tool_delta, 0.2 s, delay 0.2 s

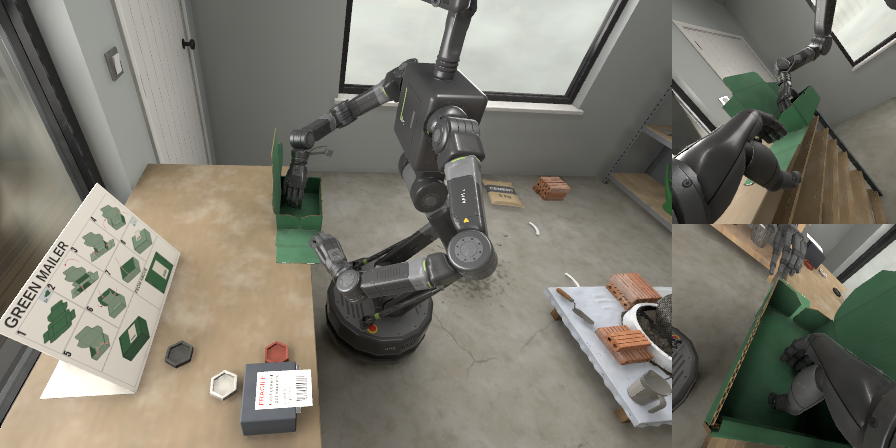R -65 807 1043, -1 100 -1, -10 -1 -99, 52, tips 15 13 124, 21 80 125, 4 81 125, -12 81 121, -27 83 109. L 35 796 771, -28 76 59, 30 65 -69, 62, tips 15 -9 124, 21 -85 126, 4 -86 125, -12 -86 122, -28 -88 110. Base. Camera 1624, 6 66 75, 100 -9 0

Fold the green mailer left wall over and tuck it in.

R502498510500500500485t499505500i500500500m500500501r500500500l500500500 L534529503514482480501t500500500i500500500m500501500l499498499 B500500500
